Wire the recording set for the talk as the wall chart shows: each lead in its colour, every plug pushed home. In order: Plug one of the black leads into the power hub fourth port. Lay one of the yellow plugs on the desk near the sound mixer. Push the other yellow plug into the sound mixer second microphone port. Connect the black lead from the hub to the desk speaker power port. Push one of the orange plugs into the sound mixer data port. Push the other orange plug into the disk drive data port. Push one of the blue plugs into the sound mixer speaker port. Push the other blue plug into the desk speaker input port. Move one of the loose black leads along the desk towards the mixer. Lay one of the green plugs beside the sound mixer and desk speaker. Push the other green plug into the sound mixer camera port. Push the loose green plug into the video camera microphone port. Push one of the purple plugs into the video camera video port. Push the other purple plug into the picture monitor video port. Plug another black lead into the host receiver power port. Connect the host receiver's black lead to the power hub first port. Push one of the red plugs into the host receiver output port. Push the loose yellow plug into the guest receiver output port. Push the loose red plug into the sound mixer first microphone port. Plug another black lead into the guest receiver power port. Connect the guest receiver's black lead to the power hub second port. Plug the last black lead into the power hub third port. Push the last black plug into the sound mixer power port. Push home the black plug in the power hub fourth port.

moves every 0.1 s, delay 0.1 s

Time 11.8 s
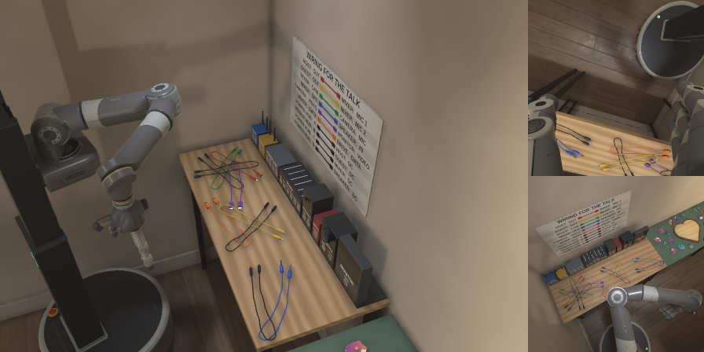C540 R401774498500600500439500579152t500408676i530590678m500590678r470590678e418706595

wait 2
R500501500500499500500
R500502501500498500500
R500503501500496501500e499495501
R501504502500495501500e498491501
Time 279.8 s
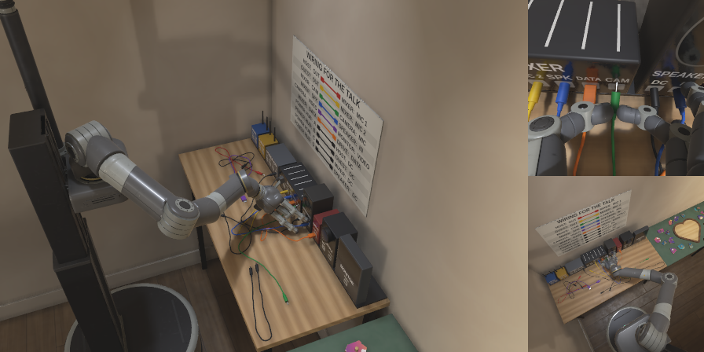C540 R526834599568570522534497406003t500484660i530594676m500511661r470595676e437750501

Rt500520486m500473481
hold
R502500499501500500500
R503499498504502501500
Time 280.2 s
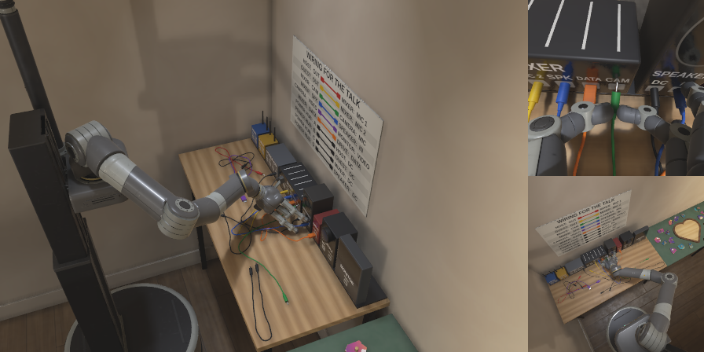C540 R526834599568570523535497406003t500485660i530595676m500511661r470595676e437750501

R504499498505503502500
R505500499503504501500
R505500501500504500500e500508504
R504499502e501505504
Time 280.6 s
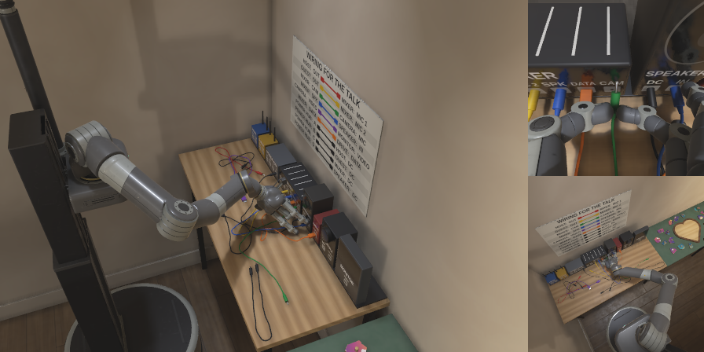C540 R527834598568570522529502404003t500484661i530595676m500510660r470595676e436751501

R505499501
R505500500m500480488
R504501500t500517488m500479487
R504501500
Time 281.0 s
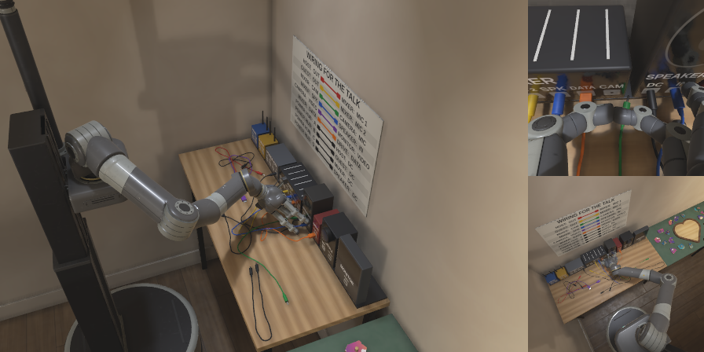C540 R528834599568570521527502404000t500488658i530595676m500505656r470595676e437753502

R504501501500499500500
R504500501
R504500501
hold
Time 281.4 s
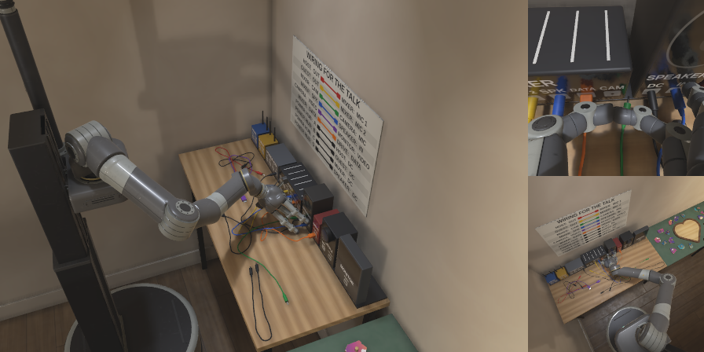C540 R529834599569570520526502403000t500488659i530596675m500505656r470595676e437753503

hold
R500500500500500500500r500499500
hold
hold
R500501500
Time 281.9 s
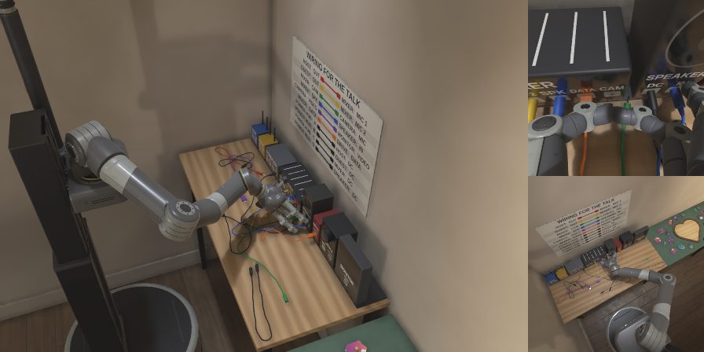C540 R529834599569570519525502403000t500488659i530595676m500505656r470595676e437754503

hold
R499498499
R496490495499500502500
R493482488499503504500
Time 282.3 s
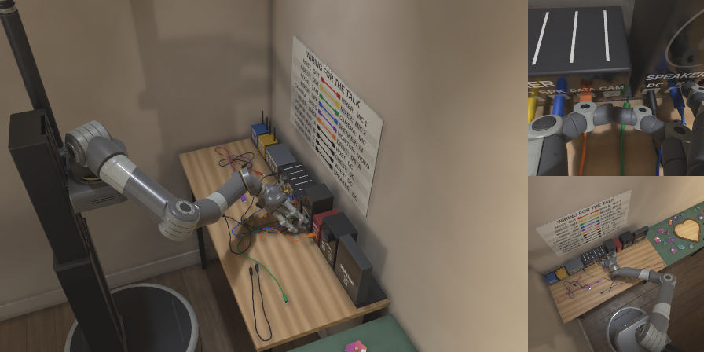C540 R528834599569570519525502403000t500488659i530595676m500505656r470595676e437753503

R491481481498510507500
R491484474497516509500t500517488i500501500m500480487r500501500e503487498
R492487467497521510500t500510492i500510495m500489493r500510495
R492489460497525510500t500500497i500520489m500503500r500520489
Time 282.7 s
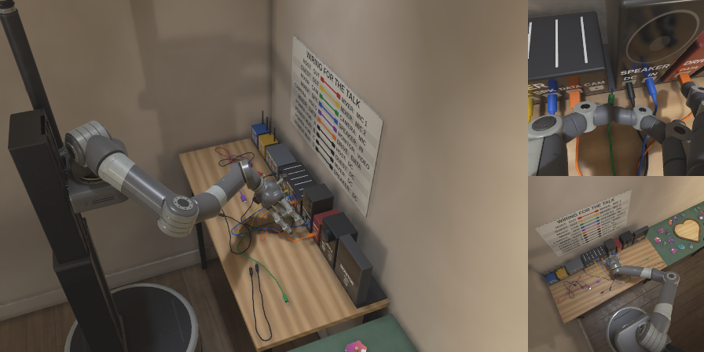C540 R525826590564576508511501401000t500488659i530595676m500505656r470595676e438746500

R493491455497528509500t500493499i500522486m500512503r500522487e504487500
R493494453498529508500t500493500i500519487m500512504r500518487e503489500
R494497451498530506500t500495500i500512490r500512490e503491501
R495499449497531504500i500507494e503491501
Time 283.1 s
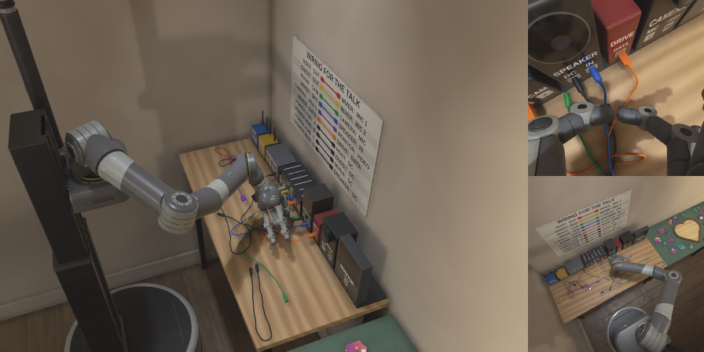C540 R521823571552584483472498404007t500483658i530618663m500513659r470617663e438741499

R496501449497531503500e503490501
R496503449496530501500e504492503
R496505448494530500500e505494505
R496507449492529499500e507495508
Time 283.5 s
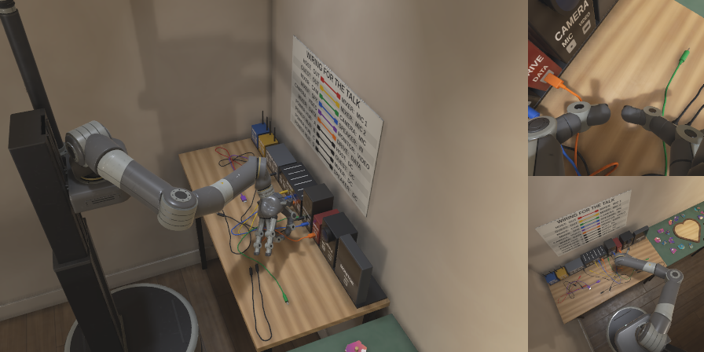C540 R519823548536584460432494427013t500481657i530624657m500517660r470624657e439737498

R498509451490528498500e510497513
R499512453489527498500e512500517
R499514456488524499500e513506521
R499515462488520499500e511510521
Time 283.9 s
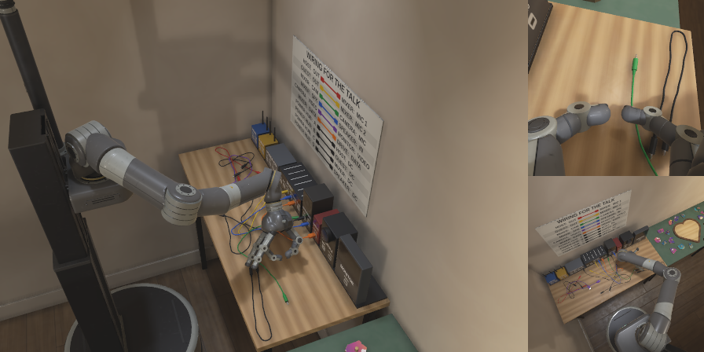C540 R518827525516577439408489462013t500481657i530624657m500517660r470624657e442736503

R500516472491512499500e507513516
R500514481494505499500
R499508490
R499502498499500500500
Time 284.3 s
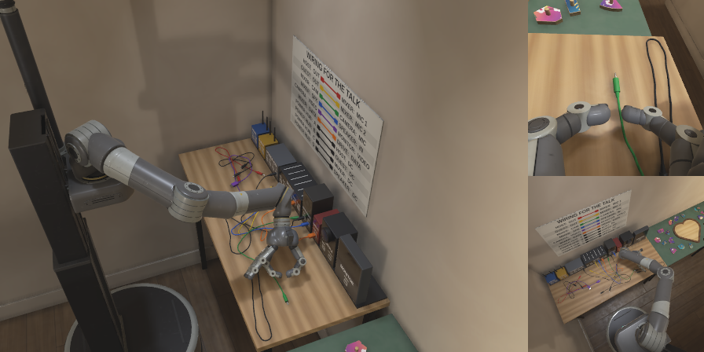C540 R517834511503568427402487483013t500481657i530624657m500517660r470624657e445741509

hold
hold
R501506487500501500500e497507495
R501512476500502500500e494510492
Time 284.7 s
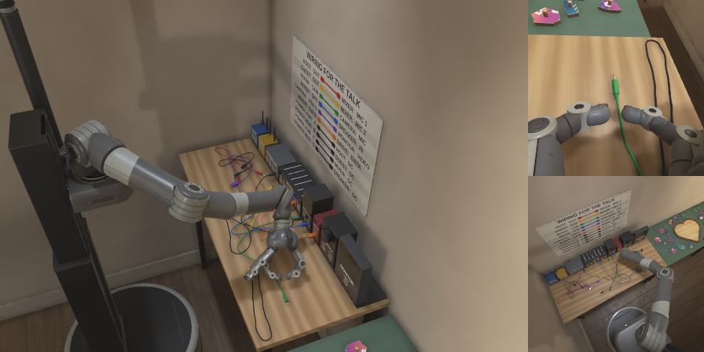C540 R517834511503568426402487483013t500481657i530624657m500517660r470624657e445741509

R501515476e494512494
R501515482
R500515491
R500511497
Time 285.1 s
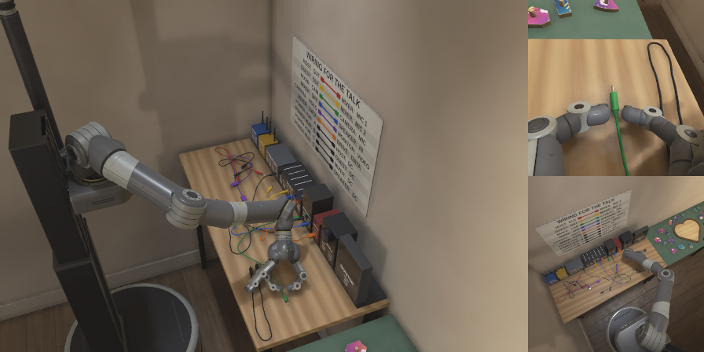C540 R518840502502568426402486485013t500481657i530624657m500517660r470624657e443746507

R500506500
R500503500
Rt500500501
R499502500500501500500
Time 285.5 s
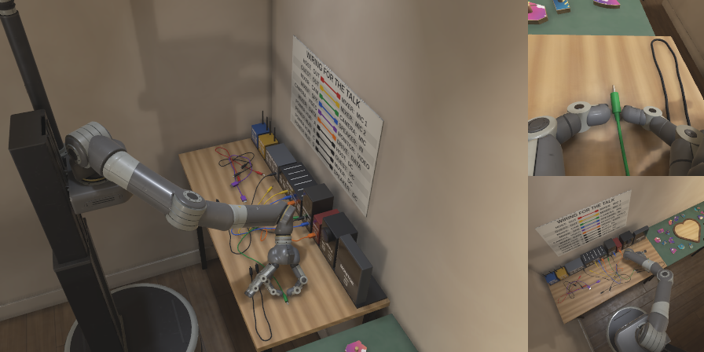C540 R518843501502568426402487485013t500481657i530624657m500517660r470624657e442748508

Rt500504501m500496500
Rt500505501m500495500
R499502500m500495500
Rt500504500m500495500
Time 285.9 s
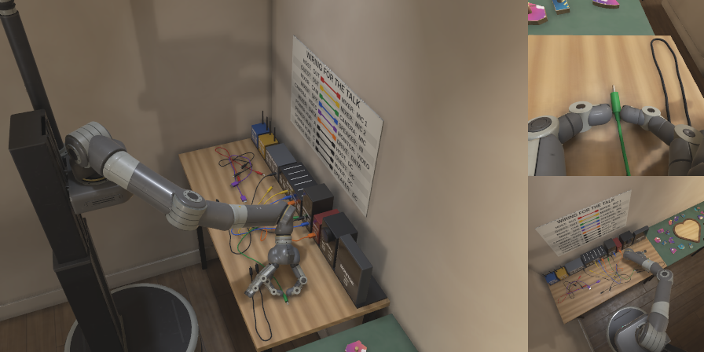C540 R518843501502567426402487486007t500484658i530624657m500514660r470624657e443748508

Rt500501499i500500501m500496498
Rt500507495i500495504m500486491r500495504
Rt500513491i500493506m500477484r500493506
Rt500515490i500492506m500475482r500492506
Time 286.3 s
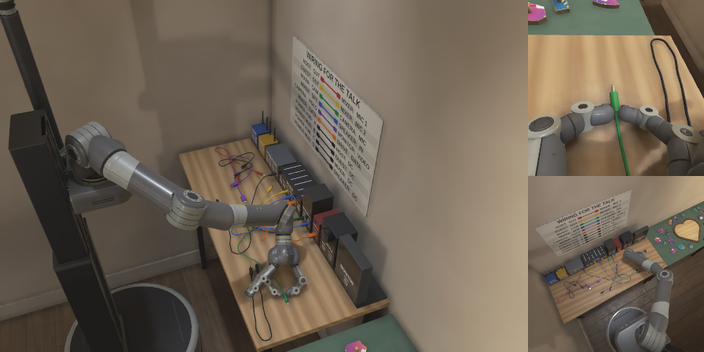C540 R518843501502567426402487486005t500485658i530624658m500513660r470624657e443748508

Rt500516490i500492506m500474482r500492506
Rt500517489i500492506m500474482r500492506
Ri500492505r500492506
Ri500492505
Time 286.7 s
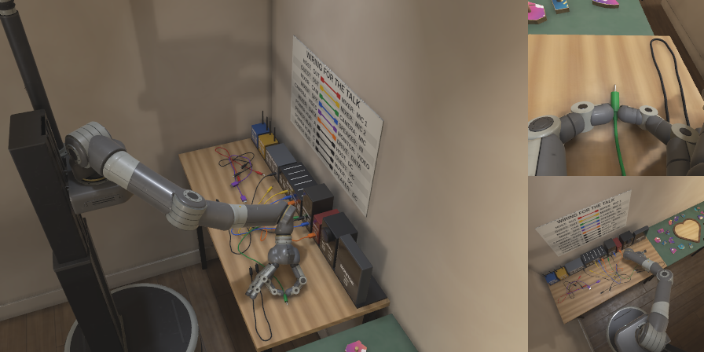C540 R518843501501568426402486486004t500485658i530614665m500512660r470620660e443748508

Ri500492505r500492506
R500501500500499499500i500492505
R499493502500498499500i500492505
R497483504500497499500t500517488i500491504m500474483r500492506
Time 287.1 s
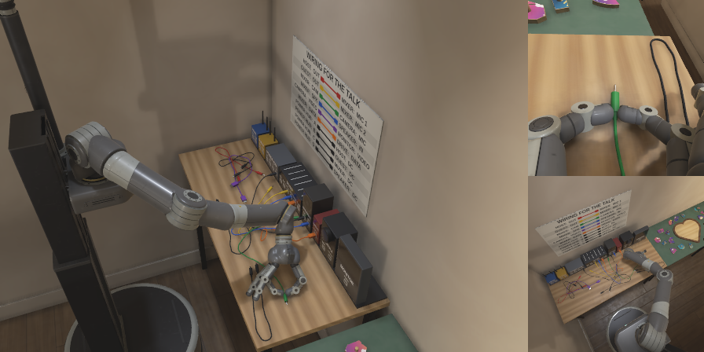C540 R518843501501568426402486485004t500485659i530604672m500512660r470618662e443748508

R496471507500495499500r500492505e495480484
R494462511500493500500t500514490i500494502m500479486r500492505e494475482
R493457514500492501500i500498501m500479487r500492505e495470484
R492455516500492501500t500516489m500477485r500492505e495468486
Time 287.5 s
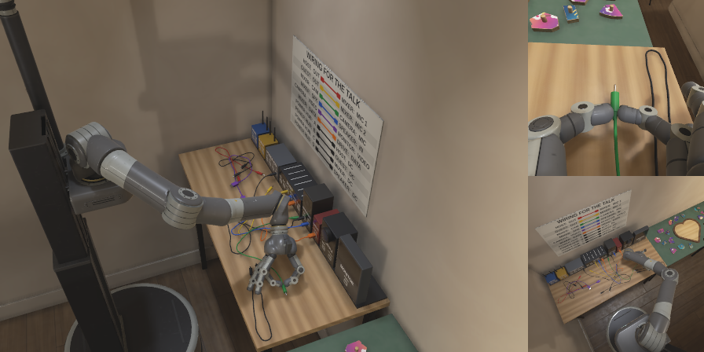C540 R516831505508568427404487477004t500485659i530595676m500512660r470608669e441739501

R491454519500492501500t500517488m500475483r500492504e497467491
R490455520499492501500r500492504
R491455521499492501500r500494503
R490456522500492502500e495470495
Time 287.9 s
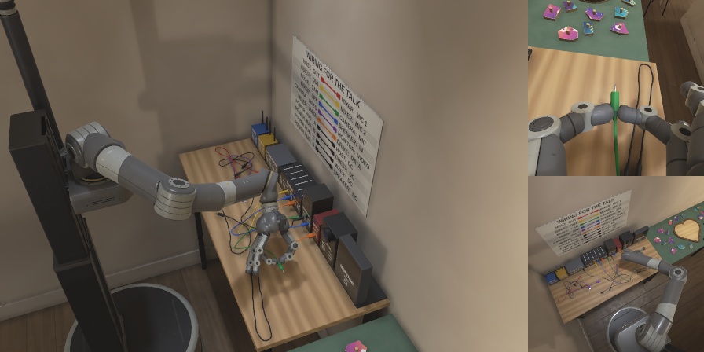C540 R512811513517568428408486464004t500485659i530594676m500512660r470598674e439724496

R490456522500492502500e494471496
R489457522500491502500e494468498
R489456522499492502500e495467501
R490456523499492501500e495467503
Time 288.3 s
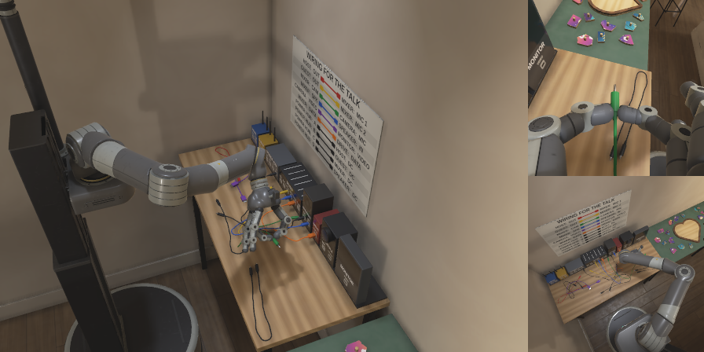C540 R507792522526568432414485452004t500485659i530594676m500512660r470595676e436710494

R490457524500492501500e494467504
R490457523500492501500e494468506
R490457523499492501500e493468506
R490457524499492501500e493469507
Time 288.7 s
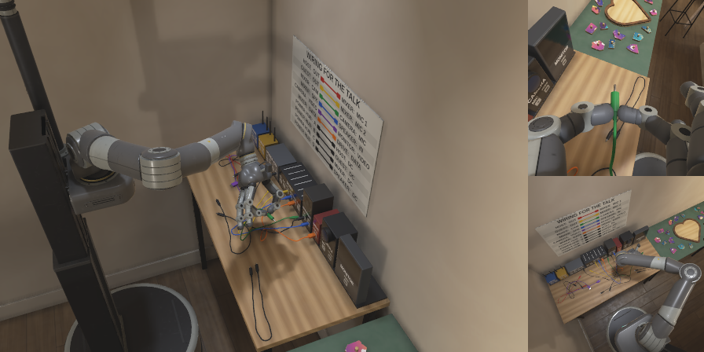C540 R503772533535568435421484441004t500485659i530594676m500512660r470595676e433696495

R490457524499492500500e492470508
R491457524499492499500e491471508
R491457524499493499500e491473509
R492457524499493499500e491473510
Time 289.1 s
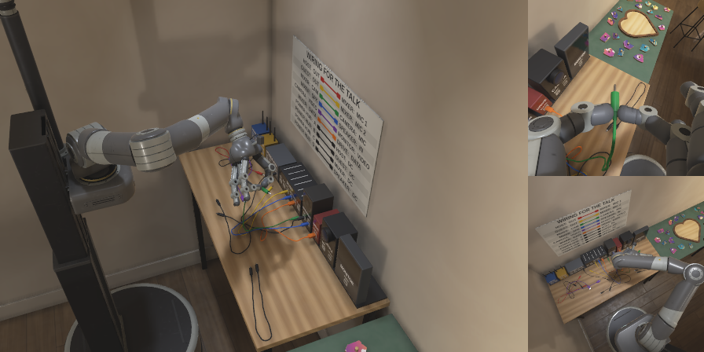C540 R498753543543567440429483431004t500485659i530594676m500512660r470595676e429683498

R493458525499493498500e491474511
R493458525498493496500e491475513
R493458525498494495500e492476514
R494458526498495494500e492476515
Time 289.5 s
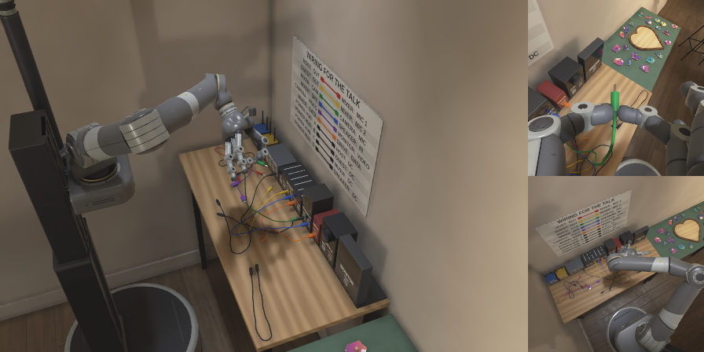C540 R495732556554563444438485423004t500485659i530594676m500512660r470595676e424668504

R496459526498495493500m500477485r500499500e492476517
R497459526498496492500t500515489m500479487e492477518
R498458524498496491500t500512492i500497501m500484492r500496501e491478518
R499457522498496490500t500509493m500489494r500497501e490481516
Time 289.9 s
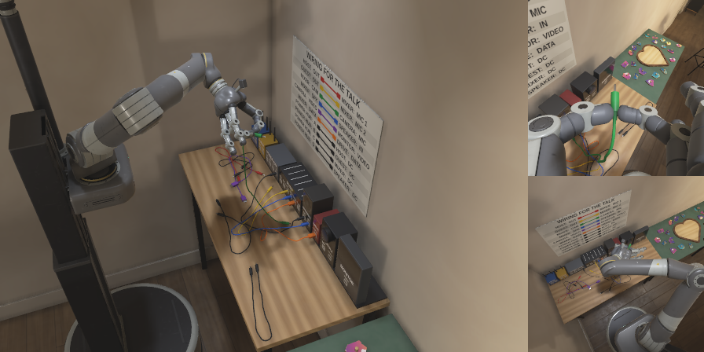C540 R493715566563556446442489420004t500485659i530594676m500512660r470594677e421661510

R499455519498496490500i500499501r500500501e490484513
R500454515498496490500t500509494i500501500r500502500e491487509
R503454508498497490500e492492502
R506454500498497490500t500509494i500502499m500486492r500501499e494499495
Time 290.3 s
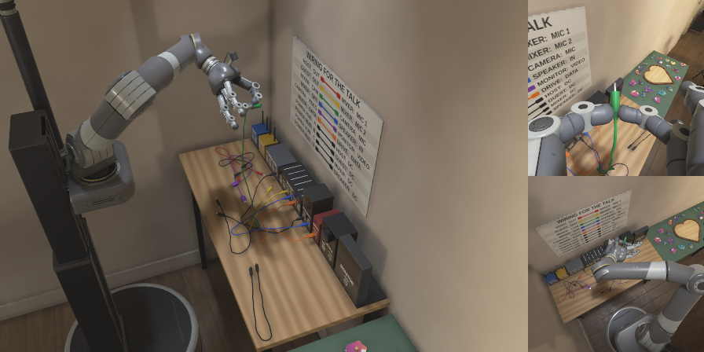C540 R493693575575543449446496416004t500485658i530593677m500513661r470593677e416652515

R511460487498498491500e498508485
R517467474497499492500t500511493m500483490r500501499e502517477
R522478464497501493500t500512492m500481488e500519473
R524488459498502495500t500514491m500478486e497519473
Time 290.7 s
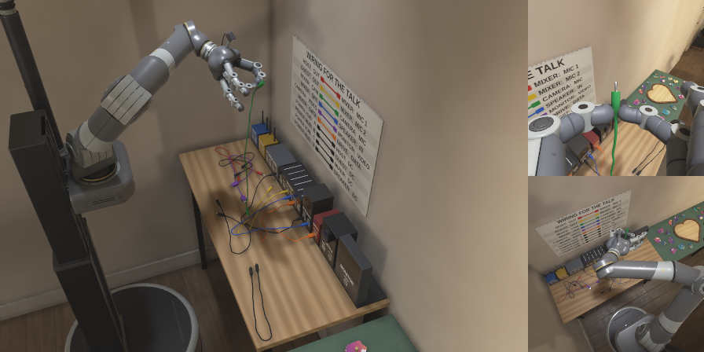C540 R499676568581532450447499415004t500485658i530594676m500513661r470594676e415658506

R524494457498502497500t500515490m500476484e500525472
R523498456498502497500t500517489m500474482e505533471
R524503456498502498500m500473481e507537473
R524506456498502499500e507538475
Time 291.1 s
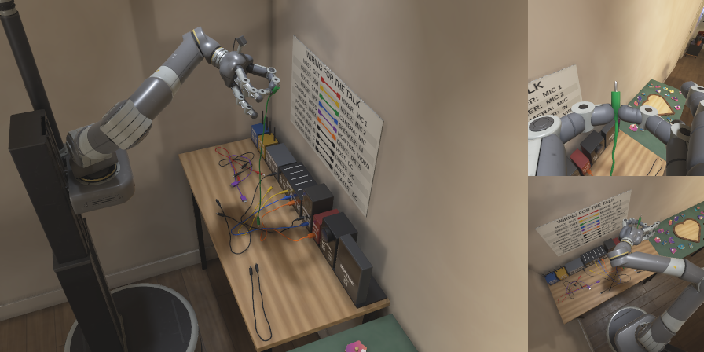C540 R508673551580527447445499416004t500486658i530594676m500513661r470594676e416667497

R523508458e505540476
R521512459499500500500e503542477
R519520461500499502500e499542477
R517528466502497503500e496542478
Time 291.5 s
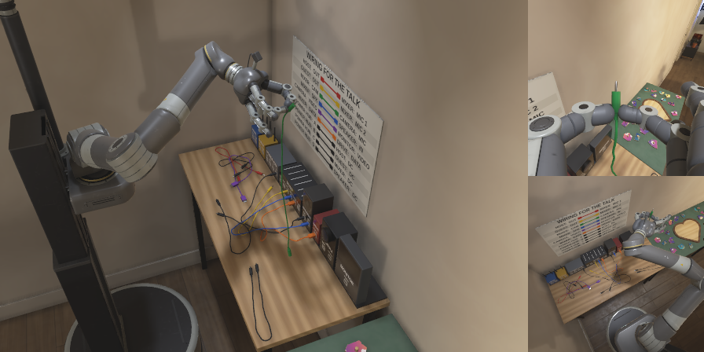C540 R519677532579527445444498417004t500486658i530594676m500513661r470594676e418685487

R510536476503494505500e492541479
R504543486504492507500e489540480
R499547494505491509500t500515490m500475483e489538483
R497547499505490509500t500511492i500497501m500480486r500497501e488534486
